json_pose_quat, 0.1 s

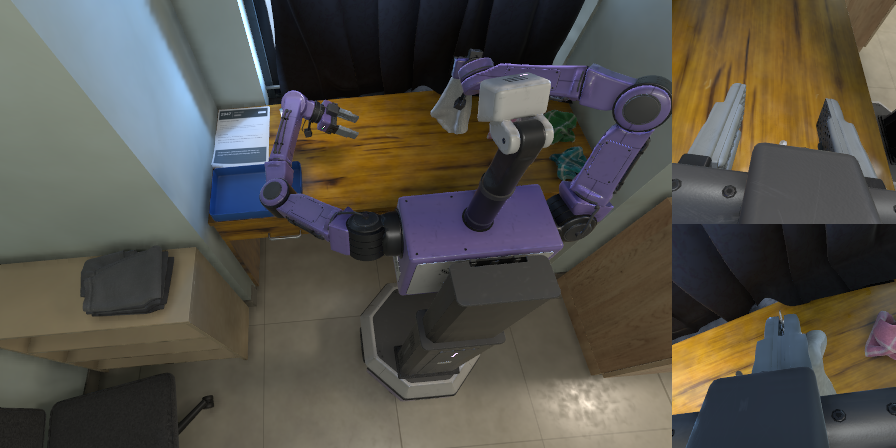R 551 -101 407, 84 -22 -50, -26 -97 0, 2. L 552 227 186, -11 -88 -47, -99 13 0, 60. Base. Camera -342 318 1179, 47 0 -88, -8 -100 -4
{"right": {"position": [0.551, -0.101, 0.407], "rotation": [0.063, 0.860, -0.113, 0.494], "gripper": 0.002}, "left": {"position": [0.552, 0.227, 0.186], "rotation": [0.387, 0.564, -0.644, 0.342], "gripper": 0.060}, "base": [0.000, 0.000, 0.000]}

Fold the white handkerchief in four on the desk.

{"right": {"position": [0.552, -0.101, 0.380], "rotation": [0.063, 0.860, -0.114, 0.493], "gripper": 0.003}}
